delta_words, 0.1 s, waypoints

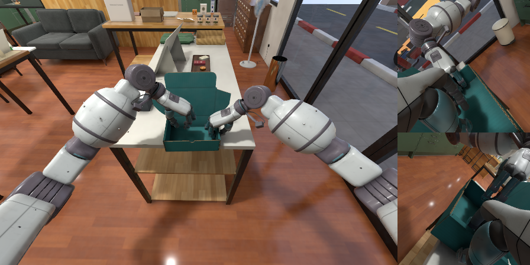R 85 543 495, -6 98 17, -100 -6 -3, 4, tips 22 46 152, 30 70 153, 6 71 153. L -76 474 488, 0 99 14, -100 0 2, 18, tips 21 -39 153, 29 -78 155, 6 -77 155. Base. Head 0 47. Camera 1373, 0 73 68, 100 0 0

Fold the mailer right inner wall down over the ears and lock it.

R down 1 away 1 tipaway 0 close 4t500516494i500493498m500495499 L right 0 open 1t500500500i500500500m500500500 B511501500 E499500
